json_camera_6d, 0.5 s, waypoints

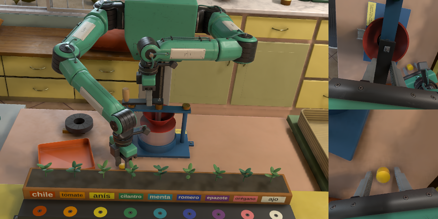R -153 213 1457, -6 83 56, 63 47 -62, 50. L -57 -36 1487, -1 83 56, 2 56 -83, 31. Base. Camera 1791, 6 -83 -56
{"right": {"position": [-0.153, 0.213, 1.457], "rotation": [0.774, -0.312, 0.551, 0.630, 0.465, -0.621], "gripper": 0.050}, "left": {"position": [-0.057, -0.036, 1.487], "rotation": [1.000, -0.007, 0.021, 0.022, 0.559, -0.829], "gripper": 0.031}, "base": [0.000, 0.000, 0.000]}

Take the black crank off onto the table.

{"right": {"position": [-0.151, 0.192, 1.443], "rotation": [0.773, -0.314, 0.552, 0.632, 0.464, -0.621], "gripper": 0.050}, "left": {"position": [-0.056, -0.043, 1.479], "rotation": [0.998, 0.036, 0.049, 0.020, 0.561, -0.828], "gripper": 0.021}, "base": [0.000, 0.000, 0.000]}
